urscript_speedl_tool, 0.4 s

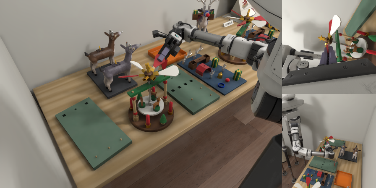R 55 453 692, -47 10 -88, -38 87 30, 3. Base. Camera 679, -3 67 74, 100 4 0

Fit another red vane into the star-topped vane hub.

speedl(in_tool([0.000, -0.001, 0.015, 0.00, 0.00, 0.00]), a=5)
rq_move(255)
set_base([0.000, 0.000, 0.000])
